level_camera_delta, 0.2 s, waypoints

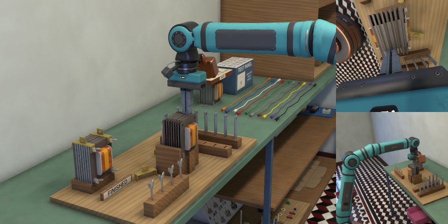R 47 448 1386, 0 100 0, -86 0 51, 3. Base. Camera 653, -1 31 95, 100 3 0

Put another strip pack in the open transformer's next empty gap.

R500499500501500501515 B500500500
